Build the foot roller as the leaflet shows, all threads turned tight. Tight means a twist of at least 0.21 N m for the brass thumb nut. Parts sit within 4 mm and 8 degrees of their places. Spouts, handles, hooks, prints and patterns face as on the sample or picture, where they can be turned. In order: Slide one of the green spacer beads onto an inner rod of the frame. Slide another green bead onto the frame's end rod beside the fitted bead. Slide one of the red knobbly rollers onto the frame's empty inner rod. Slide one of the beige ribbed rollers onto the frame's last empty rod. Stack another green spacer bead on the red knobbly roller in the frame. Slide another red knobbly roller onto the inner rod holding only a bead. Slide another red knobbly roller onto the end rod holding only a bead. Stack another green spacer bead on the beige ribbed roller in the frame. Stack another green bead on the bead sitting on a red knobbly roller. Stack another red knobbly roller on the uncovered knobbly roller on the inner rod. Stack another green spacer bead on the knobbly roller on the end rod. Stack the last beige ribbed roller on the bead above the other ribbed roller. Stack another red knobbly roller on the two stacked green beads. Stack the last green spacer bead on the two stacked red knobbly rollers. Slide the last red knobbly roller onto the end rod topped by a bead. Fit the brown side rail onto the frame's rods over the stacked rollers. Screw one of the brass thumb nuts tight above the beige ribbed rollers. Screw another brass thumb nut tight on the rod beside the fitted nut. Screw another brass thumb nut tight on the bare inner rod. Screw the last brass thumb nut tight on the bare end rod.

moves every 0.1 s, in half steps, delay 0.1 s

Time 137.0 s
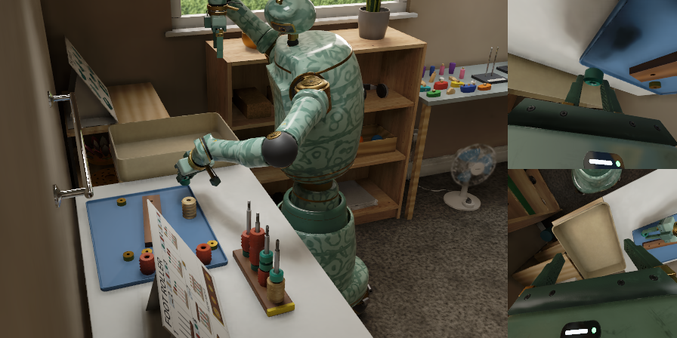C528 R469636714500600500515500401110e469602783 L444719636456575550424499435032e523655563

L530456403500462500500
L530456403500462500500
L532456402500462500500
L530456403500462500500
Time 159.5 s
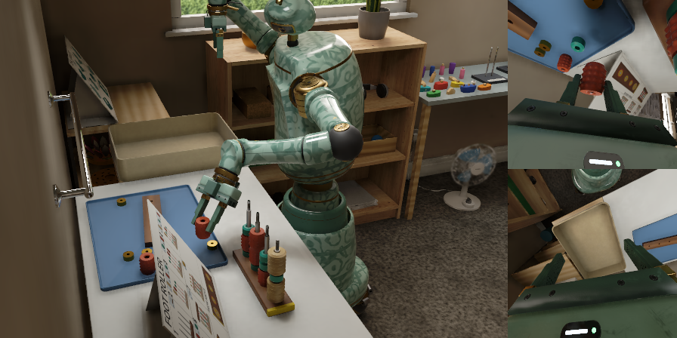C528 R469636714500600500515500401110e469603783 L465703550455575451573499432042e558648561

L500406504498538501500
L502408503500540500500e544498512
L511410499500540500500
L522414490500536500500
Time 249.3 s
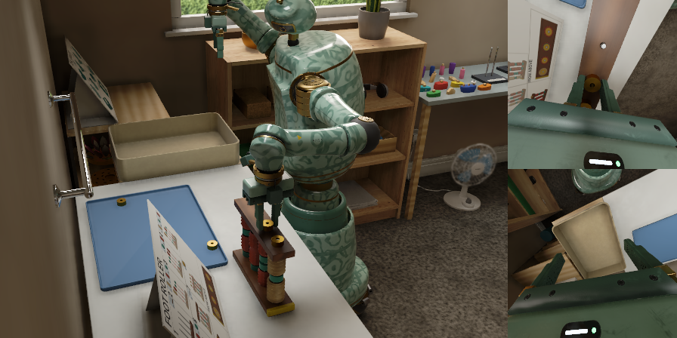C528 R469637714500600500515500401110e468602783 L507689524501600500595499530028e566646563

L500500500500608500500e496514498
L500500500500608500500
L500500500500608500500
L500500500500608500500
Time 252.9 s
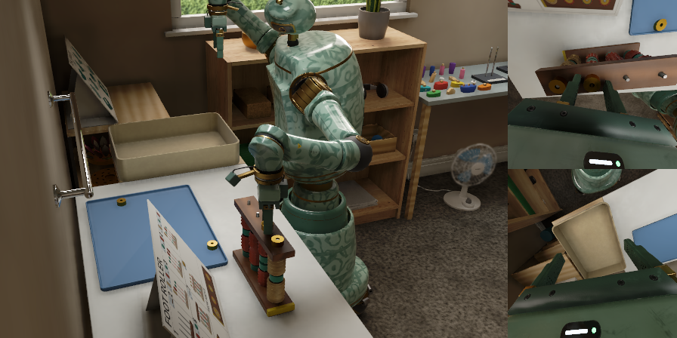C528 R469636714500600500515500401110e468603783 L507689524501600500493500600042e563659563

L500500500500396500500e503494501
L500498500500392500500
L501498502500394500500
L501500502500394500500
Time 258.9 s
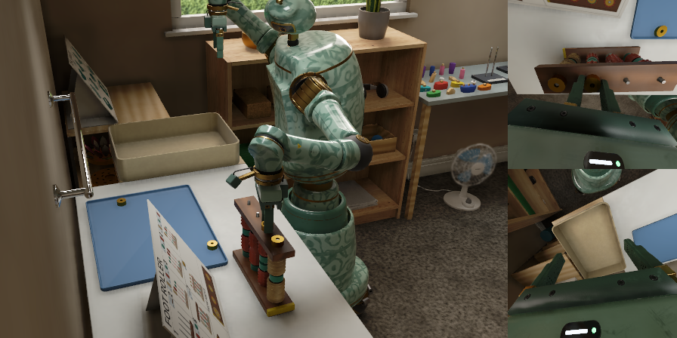C528 R469636714500600500515500401110e468603783 L507690524501600500496500600028e563658563

hold
hold
L501500502500500500514
hold
hold
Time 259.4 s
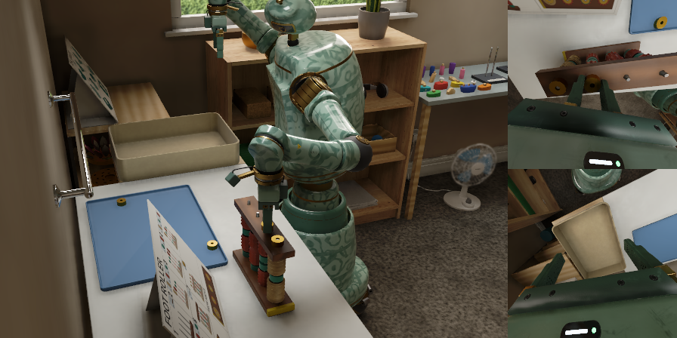C528 R469636714500600500515500401110e468603783 L507690524501600500500500600042e563659563

L500498500
L500498500500474500500
L500498500500432500500
L502498499500404500500e503496501
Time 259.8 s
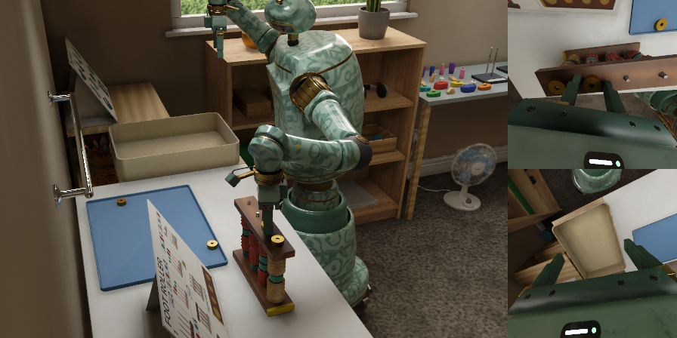C528 R469636714500600500515500401110e468603783 L507690524501600500493500600042e563658563

L502498499500394500500
L501500502500394500500
L501500502500394500500
L500498500498392501500
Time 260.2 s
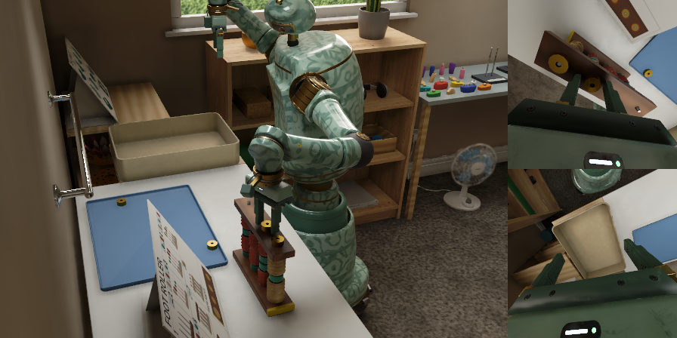C528 R469636714500600500515500401110e468603783 L507690524501600500426501567042e563656563

L500498500498392501500e503494501
L500500500500394500500
L500500500500394500500
L501498502500392500500e503494501
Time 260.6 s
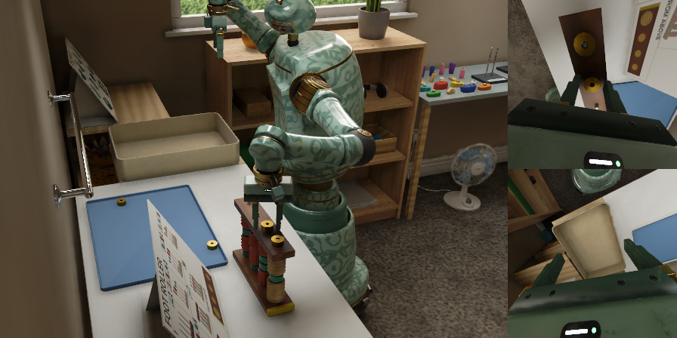C528 R469636714500600500515500401110e468603783 L507690524501600500400501493042e564654563

L501498502500394500500
L500498500500394500500
L500500500500392500500
L503500501500394500500e502494499
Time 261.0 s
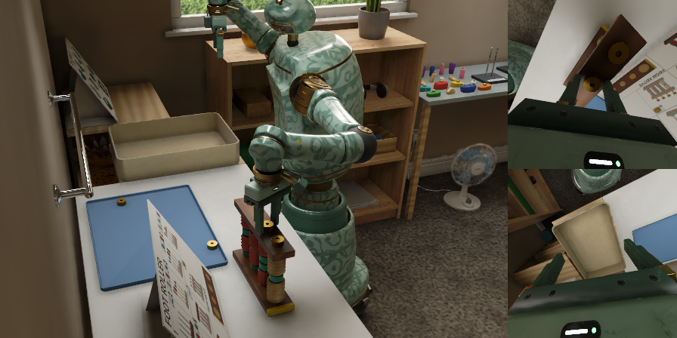C528 R469636714500600500515500401110e468603783 L507690524501600499436500423042e565652563

L503498501500394500500
L500498500500394500500
L500500500500394500500e500496500
L501500502500392500500
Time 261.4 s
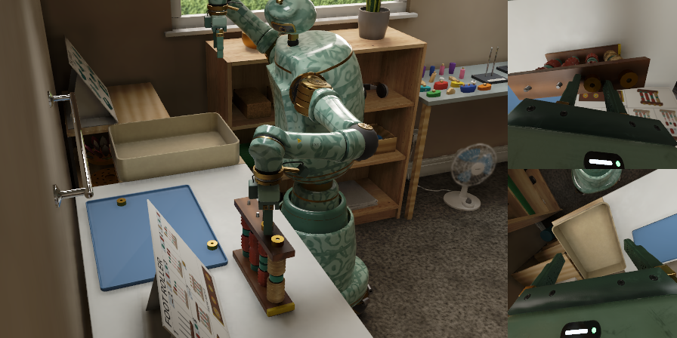C528 R469636714500600500515500401110e468603783 L507689524501600499511499401042e565650563

L501498502500392500500
L501498502500394500500
L500500500498394501500e503496501
L500500500498394501500
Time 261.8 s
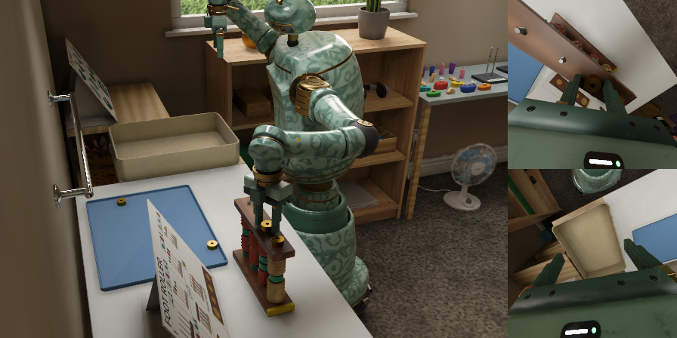C528 R469636714500600500515500401110e468603783 L507689524502600500579499439042e566648563

L500498500501392502500
L503498501501392502500
L503498501500394500500e503496501
L501500502500418500500
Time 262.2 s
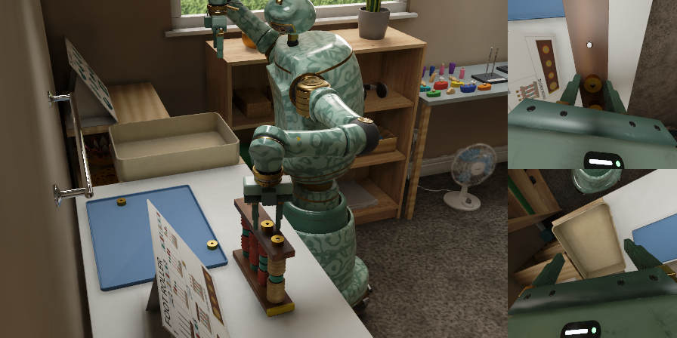C528 R469636714500600500515500401110e468603783 L507689524501600500597499525042e566646563

L500500500500460500500
hold
hold
L500498500500500500460
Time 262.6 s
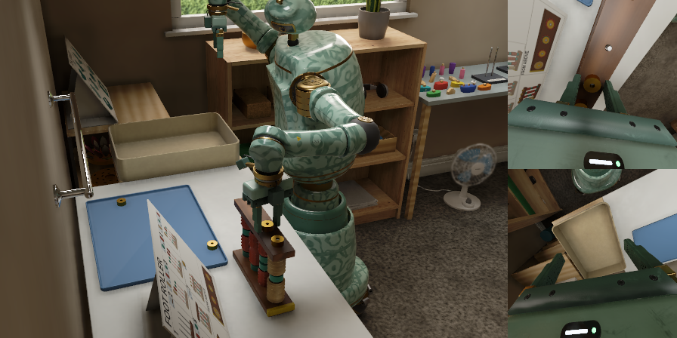C528 R469636714500600500515500401110e468603783 L507690524501600500586499551042e566646563

L500498500500500500460
L501498502500500500471
hold
L501498502500526500500
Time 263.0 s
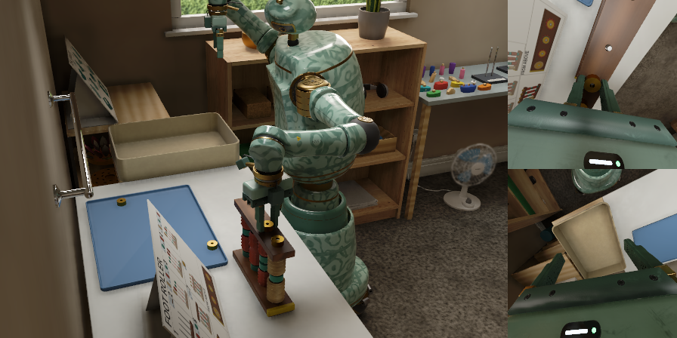C528 R469636714500600500515500401110e468603783 L507689524501600500586499551028e566646563

L500500500500568500500
L500500500500596500500
L500500500500604500500e500512500
L500500500500606500500
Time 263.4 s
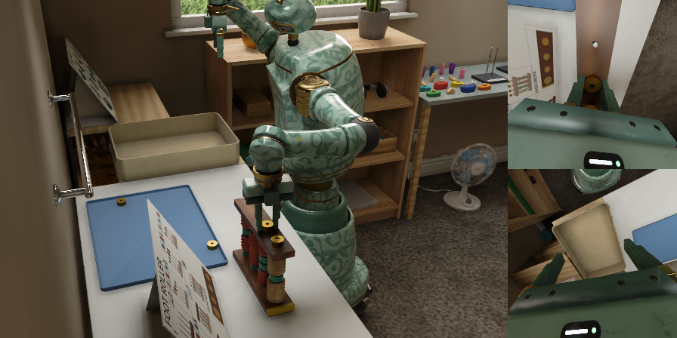C528 R469636714500600500515500401110e468603783 L507690524501600500599499510028e566646563

L500500500500608500500
L500500500500608500500e503512501
L500500500500608500500
L500500500500608500500
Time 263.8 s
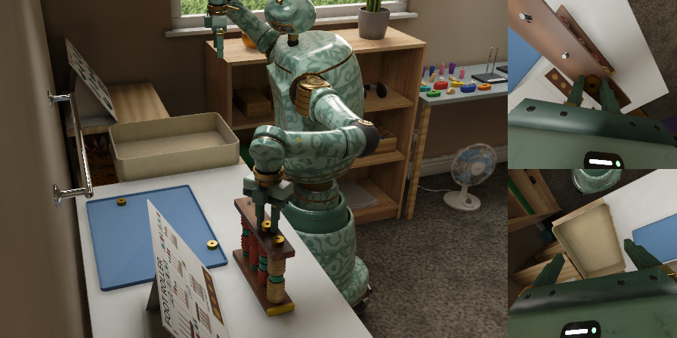C528 R469636714500600500515500401110e468603783 L507690524501600499576499435028e566649563

L500500500500608500500
L500500500500606500500e496510498
L500500500500606500500
L500500500500608500500
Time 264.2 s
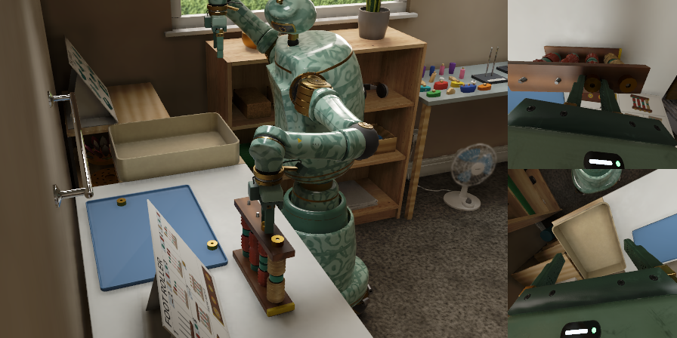C528 R469636714500600500515500401110e468603783 L507690524501600499496499400028e565651563

L500500500500608500500e496510498
L500500500500608500500
L500500500500606500500
Re500498500 L501500502500606500500e496512500
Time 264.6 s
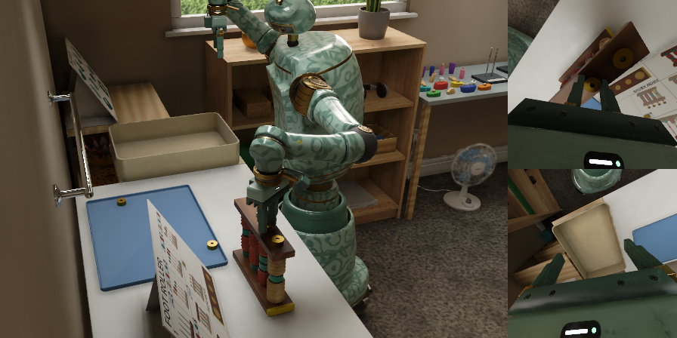C528 R469636714500600500515500401110e468603783 L507690524501600500425500434028e565653563

L501500502500608500500
L501500502500608500500
L501500502500606500500
L501500502500606500500e494512501
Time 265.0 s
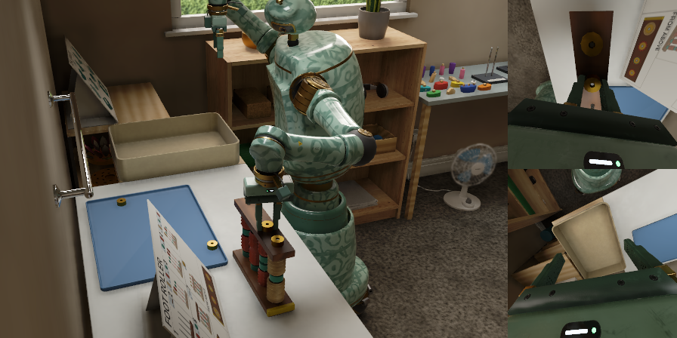C528 R469636714500600500515500401110e468603783 L507690524500600500400500508028e564654563

L501500502500608500500
L501500502500608500500
L501500502500606500500e497514502
L501500502500606500500
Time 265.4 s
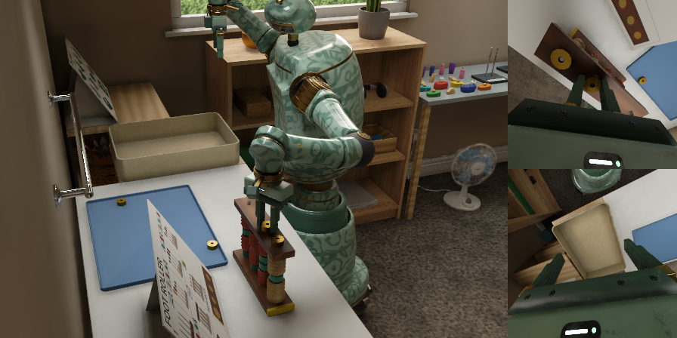C528 R469636714500600500515500401110e468603783 L507690524500600500430500571028e564656563

L501500502500606500500
L501500502500582500500
L501500502500540500500
hold
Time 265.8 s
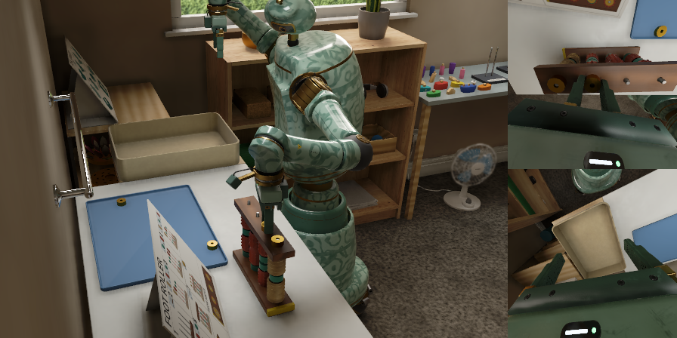C528 R469636714500600500515500401110e468603783 L507690524501600500498500600028e563658563

hold
L501498502500500500514
hold
hold
